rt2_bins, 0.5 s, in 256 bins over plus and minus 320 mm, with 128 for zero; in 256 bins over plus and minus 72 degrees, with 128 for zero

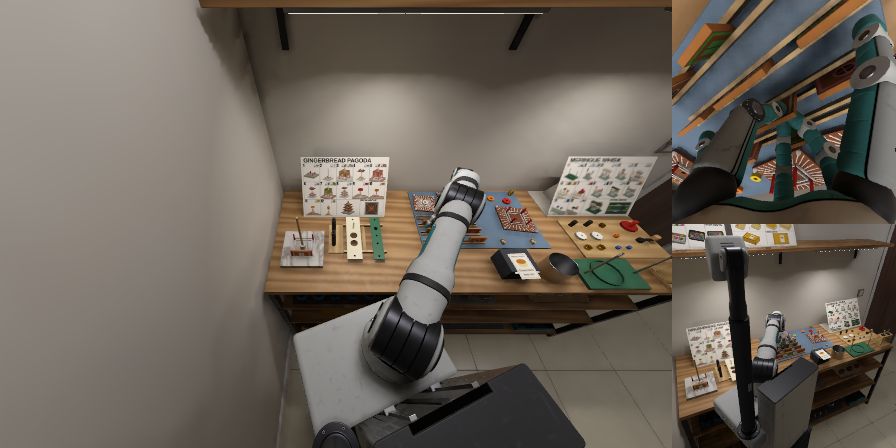R 477 -586 915, -10 -6 -99, 93 -35 -7, 4, tips 0 -9 146, 96 -31 142, 6 8 147, -6 8 147, -97 -32 141. Base. Camera 13 156 1761, 58 -21 -79, -35 -94 0

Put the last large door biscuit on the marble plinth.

0 136 147 160 128 128 119 255 128 128 128 126 128 129 128 128 128 128 128 128 130 128 129 128 128 128
